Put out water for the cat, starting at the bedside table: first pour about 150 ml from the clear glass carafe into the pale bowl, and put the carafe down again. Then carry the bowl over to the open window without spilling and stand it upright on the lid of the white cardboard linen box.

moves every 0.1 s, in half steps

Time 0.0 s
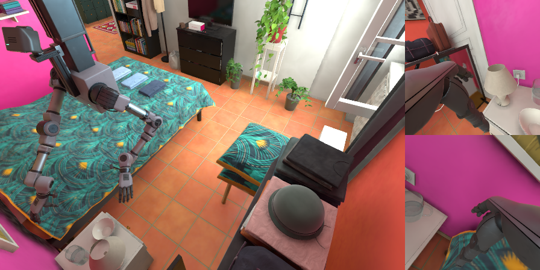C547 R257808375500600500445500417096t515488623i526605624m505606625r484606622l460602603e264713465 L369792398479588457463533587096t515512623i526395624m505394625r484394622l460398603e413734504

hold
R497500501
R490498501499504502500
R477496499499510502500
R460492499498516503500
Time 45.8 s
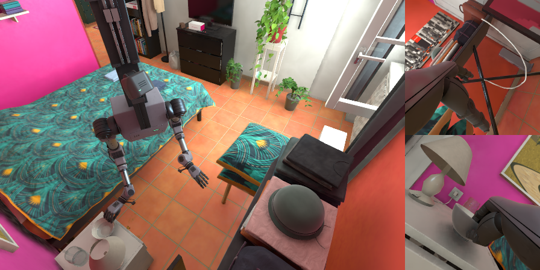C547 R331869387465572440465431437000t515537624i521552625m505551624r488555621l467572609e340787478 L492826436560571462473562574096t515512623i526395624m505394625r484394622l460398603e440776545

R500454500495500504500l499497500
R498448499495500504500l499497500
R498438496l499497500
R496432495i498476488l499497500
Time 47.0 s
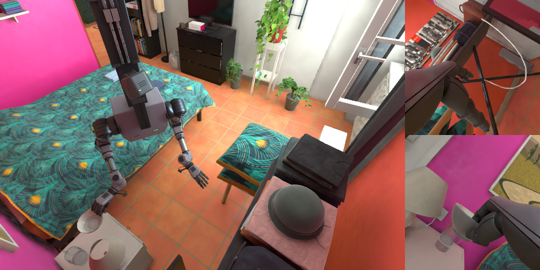C547 R328825382464571439466429438000t515537624i521552625m505551624r489555621l467571610e315773491 L492826436560571462473562574096t515512623i526395624m505394625r484394622l460398603e440776545

R492422487l498498499
R493430488l498498499
R495442489l498497500
R496456492t507542475l498497500
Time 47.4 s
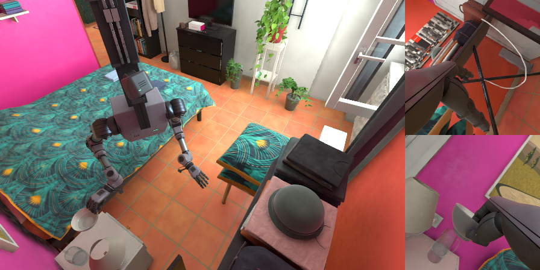C547 R326812380464571439466429438000t515537624i521552625m505551623r489555621l467571609e304768487 L492826436560571462473562574096t515512623i526395624m505394625r484394622l460398603e440776545

R497466493l498497500
R498478496l498498500
R498488496l498498500
Rl498498500
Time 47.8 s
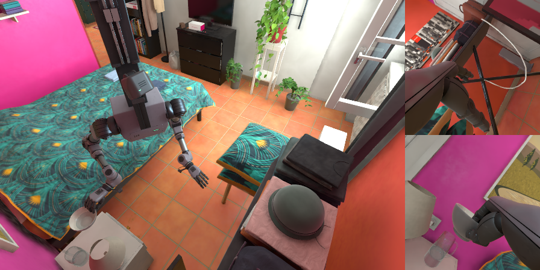C547 R326809379464571439466429438000t515537624i521552625m505551623r489555621l467571609e299765484 L492826436560571462473562574096t515512623i526395624m505394625r484394622l460398603e440776545

Rl498498500
R500498500498500503500l498498500
Rl498498500
Rl498498500
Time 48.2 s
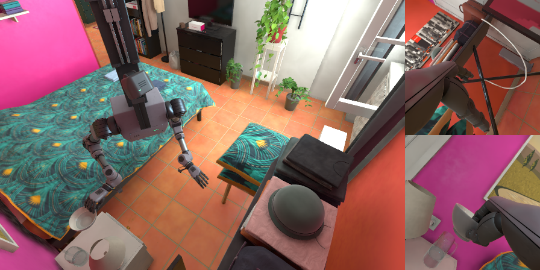C547 R326809379463570439466429438000t515537624i521552625m505551623r489555621l467571609e300766484 L492826436560571462473562574096t515512623i526395624m505394625r484394622l460398603e440776545

Rl497498500
Rl497498500
R498498499l497498500
Ri498477488l497498500
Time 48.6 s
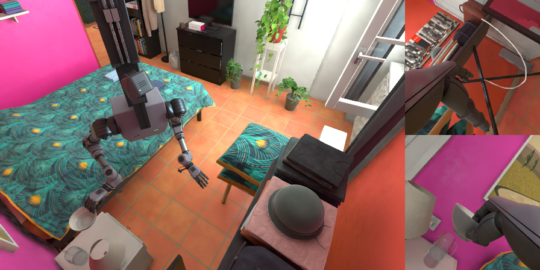C547 R326809379463570439466429438000t515537624i521552625m505551623r489555621l467571609e300766484 L492826436560571462473562574096t515512623i526395624m505394625r484394622l460398603e440776545

R499498497l497498500
Rl497498500
Rl497498500
Rl497498500
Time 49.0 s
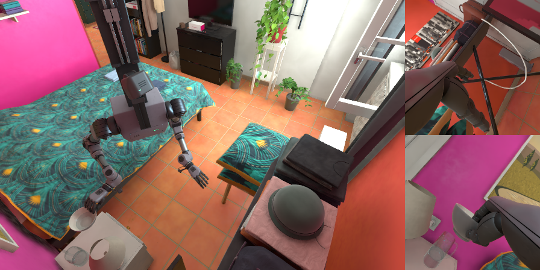C547 R326809379463570439466429438000t515537624i521552625m505551623r489555621l467571609e300766484 L492826436560571462473562574096t515512623i526395624m505394625r484394622l460398603e440776545

Rl497498500 B498500501
Rl497498500 B491500505
Ri498477489l497498500 B480501510
Rl497498500 B468502516
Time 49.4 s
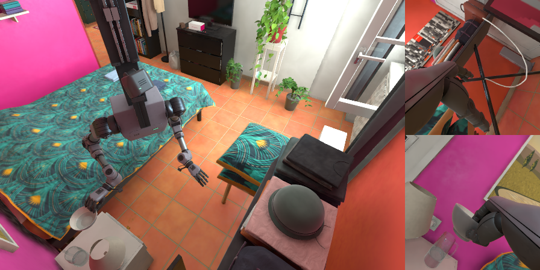C547 R326809381464570438467429438000t515537624i521552625m505551623r489555621l467571609e299766485 L492826441560571463472562573096t515512623i526395624m505394625r484394622l460398603e438776549

Rl497497500 B458502521
Rl497498500 B449502525
Rl497498500 B442501529
Rl497498500 B436501532
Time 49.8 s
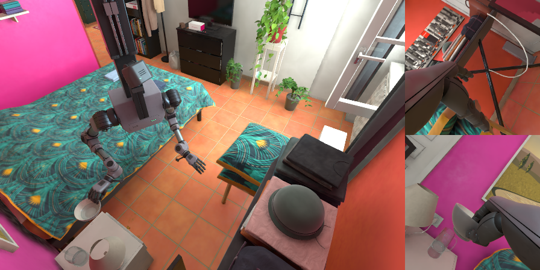C547 R326809396469570436472429436000t515537624i521552626m505551623r489555621l467571609e292766497 L486826469563571468467562571096t515512623i526395624m505394625r484394622l460398603e426776569

R495498504l497498500 B432502535
Rl497498500 B428502536
Rl496498500 B427502537
Rl496498500 B429501536
